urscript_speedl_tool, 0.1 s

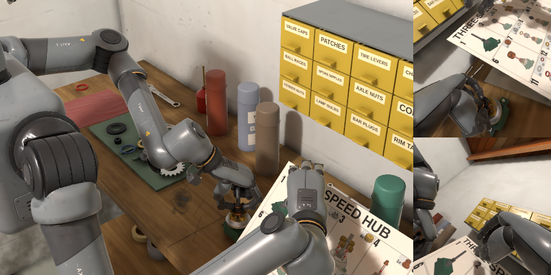R 150 649 815, 16 56 81, 8 -83 55, 12, tips 17 32 124, 25 61 124, 6 61 124, -14 61 121. L 35 803 934, 1 100 0, -99 1 -12, 9, tips 19 -28 108, 25 -62 109, 6 -44 67, -13 -42 59. Base. Camera 1780, -3 54 84, 100 5 0

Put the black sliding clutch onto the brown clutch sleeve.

speedl(in_tool([0.000, 0.000, 0.000, 0.00, 0.00, 0.00]), a=5) # right
rq_move(222) # right
set_thumb([0.000, 0.000, 0.000]) # right
set_index([0.000, 0.000, 0.000]) # right
set_middle([0.000, 0.000, 0.000]) # right
set_ring([0.000, 0.000, 0.000]) # right
speedl(in_tool([-0.001, 0.002, 0.007, 0.00, 0.00, 0.00]), a=5) # left
rq_move(242) # left
set_thumb([0.000, 0.000, 0.000]) # left
set_index([0.000, 0.000, 0.000]) # left
set_middle([0.000, 0.000, 0.000]) # left
set_ring([0.000, 0.000, 0.000]) # left
set_base([0.000, 0.000, 0.00])
